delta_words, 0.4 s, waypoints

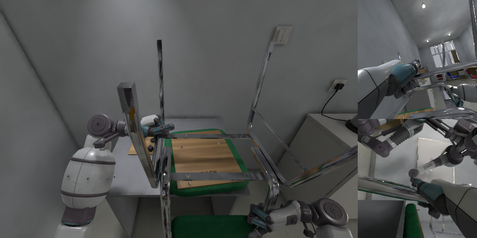R 259 616 279, -70 37 61, -71 -35 -61, 0, tips 85 118 98, 32 60 96, 7 51 70. L -30 388 390, 76 62 -20, -65 71 -26, 0, tips 71 -123 96, 32 -57 71, 7 -56 69. Base. Head 0 35. Camera 1400, 0 58 81, 100 0 0

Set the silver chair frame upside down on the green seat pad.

R right 5 up 5 near 6 tipaway 1 tipleft 1t498500501i500499492m500503496 L left 7 up 12 near 1 ccw 1t500500500i501497499m500497496 B561493500
